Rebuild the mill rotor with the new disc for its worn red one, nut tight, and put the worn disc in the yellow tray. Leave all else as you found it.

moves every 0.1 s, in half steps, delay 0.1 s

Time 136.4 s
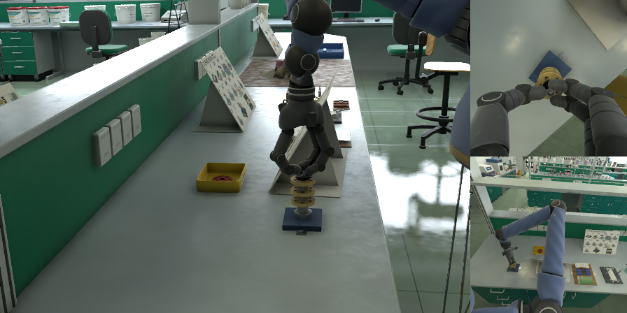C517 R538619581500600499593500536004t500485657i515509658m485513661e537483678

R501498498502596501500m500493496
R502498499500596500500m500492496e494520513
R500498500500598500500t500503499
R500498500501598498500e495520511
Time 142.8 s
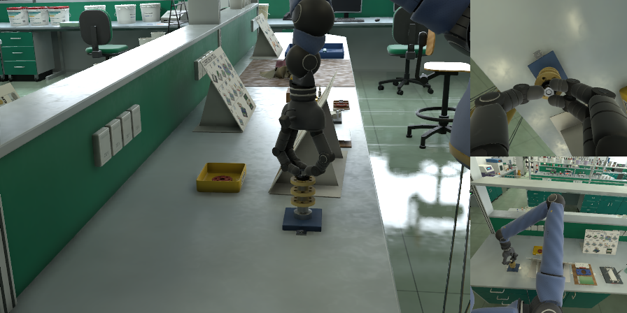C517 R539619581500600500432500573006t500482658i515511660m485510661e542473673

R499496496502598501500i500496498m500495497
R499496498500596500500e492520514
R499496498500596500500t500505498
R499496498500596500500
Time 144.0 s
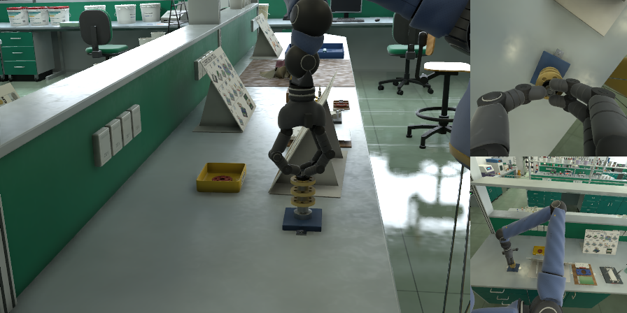C517 R538619581500600500599500515004t500484658i515510661m485511661e537485679

R499496502501598498500m500493497e496518507
R500496500501596498500t500503499
R500496500500596500500
R502496501502596501500m500492496e494518507
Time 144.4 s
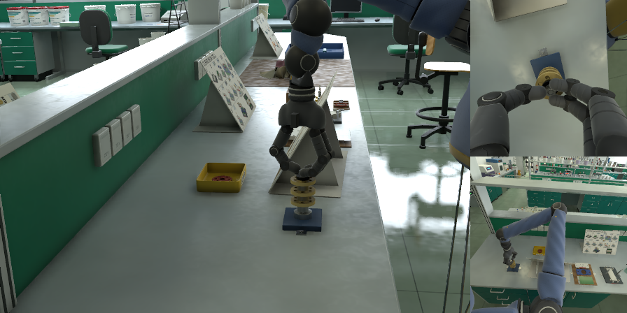C517 R538619581500600500584500446003t500485658i515511661m485511661e536488681

R502496501502596499500i500495497
R502498499501596498500e495518509
R500496500500596500500
R502496501500596500500e497516512
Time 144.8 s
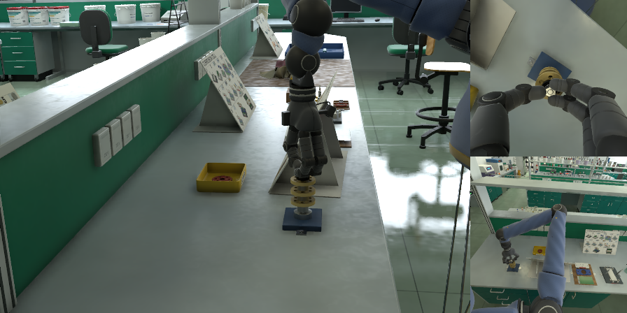C517 R539619581500600500527500404003t500484658i515511661m485510661e534492682

R502496499500598500500
R501496498500596500500e495518509
R501496498501596498500
R501496498501596498500e497516512
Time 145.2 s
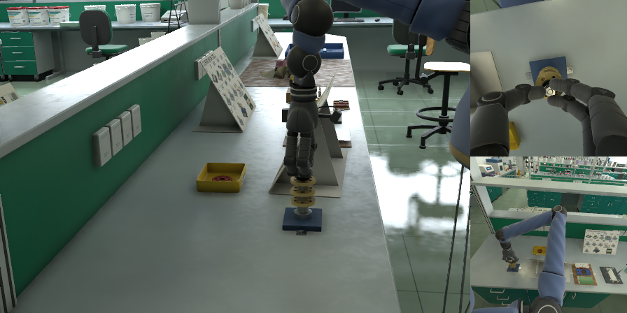C517 R539619581500600500465500406003t500484658i515510661m485509661e533495682

R501496498500596500500
R501496498500576500500t500502499i500498499m500498499
R500494500500538500500t500501500i500501500m500501500
Rt500499500i500502500m500502500
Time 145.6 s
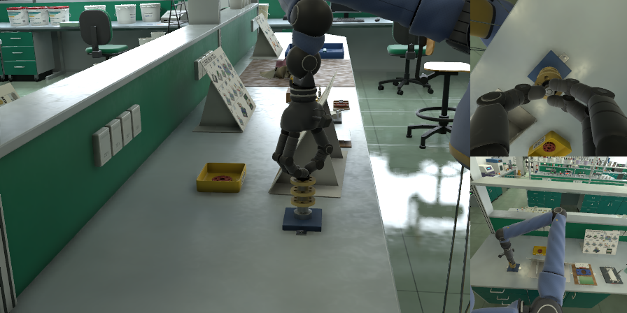C517 R539619581500600500415500448003t500483659i515510661m485508660e532498683

Rt500498500i500504500m500504500
Rt500496499i500504499m500505500
Rt500493499i500509499m500511500
Rt500493500i500509499m500509500
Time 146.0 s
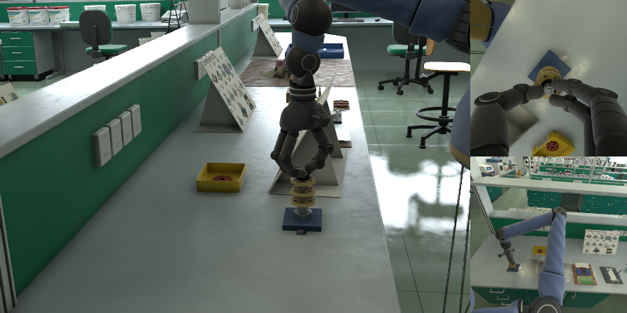C517 R539619581500600500412500452011t500480659i515514661m485512660e532499683

Rt500498500i500507498
Rt500502500i500502499
R503498497500478500500i500499500e501494502
R502498499500440500500
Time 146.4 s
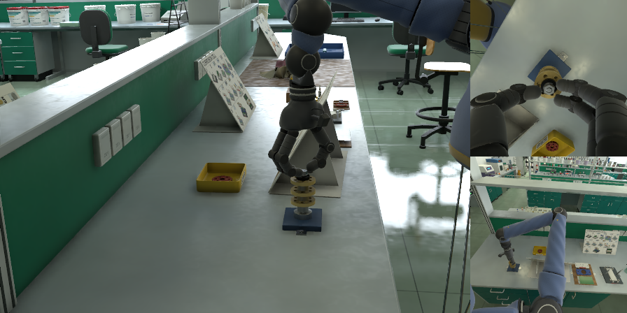C517 R539619581500600500413500450021t500477658i515522660m485520660e532498684

R502498499499412502500e505488504
R502498501499402502500
R500496500500402500500e505486504
R501496498500404500500
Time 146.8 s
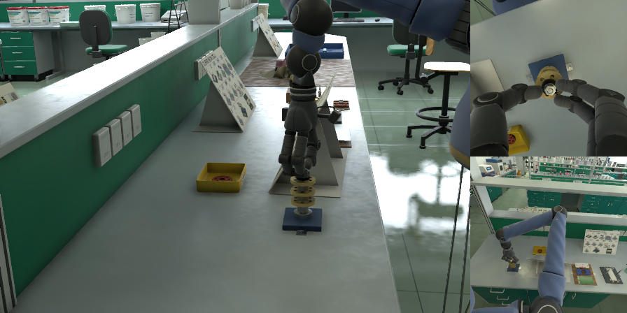C517 R539619582500600500461500408020t500478658i515520660m485520660e533495683

R501498498500404500500e504488499
R501498498500404500500
R499496498500404500500e504486499
R501498498499404502500
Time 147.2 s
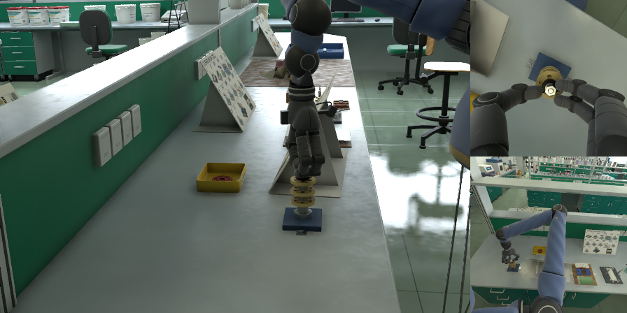C517 R538619581500600500532500405020t500478658i515520660m485520660e534492682

R501498498499402502500e505486497
R501498496500402500500
R502496494500404500500e506486495
R501498496500404500500
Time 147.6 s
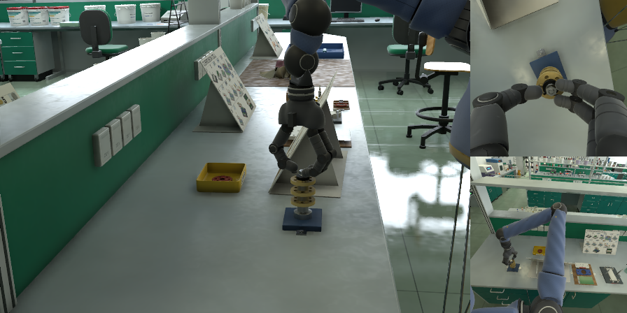C517 R538619581500600500587500451020t500478658i515520660m485520660e535489681

R503498497499404502500e506484495
R503498497499404502500
R503496497500404500500e506484495
R503496497500404500500
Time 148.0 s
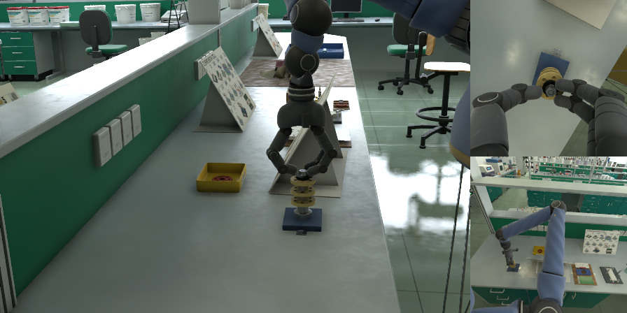C517 R538619581500600500598500521019t500478658i515520660m485520660e537485679

R504496495500402500500e506486495
R505498497500402500500
R505498497500404500500e506486495
R505498497498404501500e510480495
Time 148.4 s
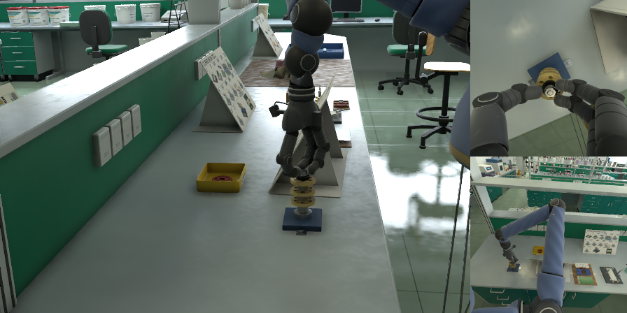C517 R538619580500600500559499581019t500478658i515520660m485520660e538481677

R503498497498404501500
R505498497500404500500
R504496499500404500500e506486493
R504496499500404500500
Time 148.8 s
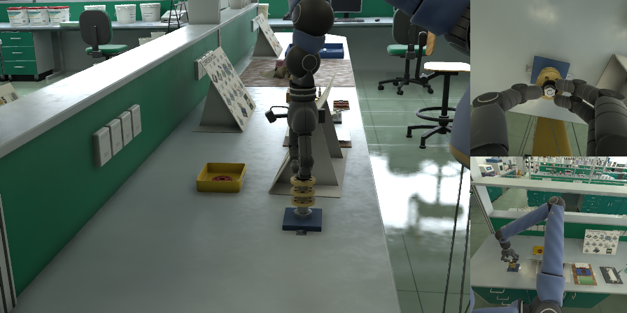C517 R539619580500600500490500600019t500478658i515520660m485520660e540477674

R504498499500404500500e508484494
R504498499499402502500
R502498499498404501500t500501501i500498500m500498500e509484497
R502498499498432499500t500504501i500495500m500495500
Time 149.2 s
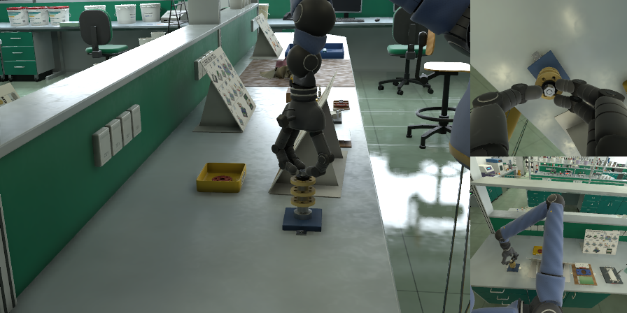C517 R539619580500600500427500568019t500478658i515520660m485520660e542473672

R502500499500472500500t500504500i500495500m500495500
Rt500505500i500495500m500494500
R502498499500500500500t500504500i500495500m500494500
Rt500499500i500495500m500494500
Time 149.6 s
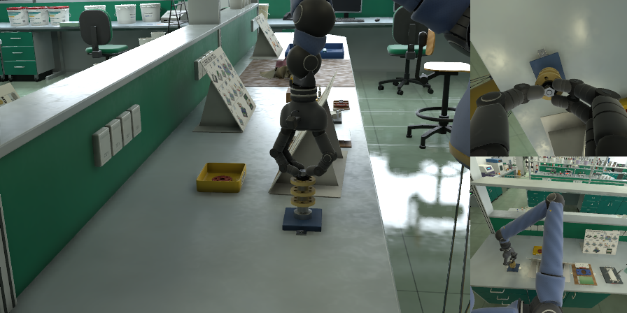C517 R539619580500600500414500551010t500482659i515515660m485515660e543471671

R502498499500502500500i500495500m500494500
R501498498500530500500i500495500m500494499
R501498498500568500500t500502499i500499499m500499498
R501498496502590501500t500504499i500499499m500498498e489520509
